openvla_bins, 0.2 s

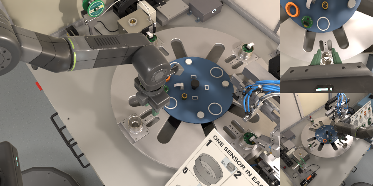R 37 46 903, 3 51 86, 58 69 -43, 33. Base. Camera 877, -3 -51 -86

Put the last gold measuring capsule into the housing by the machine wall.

160 110 137 128 128 128 76 128 128 128
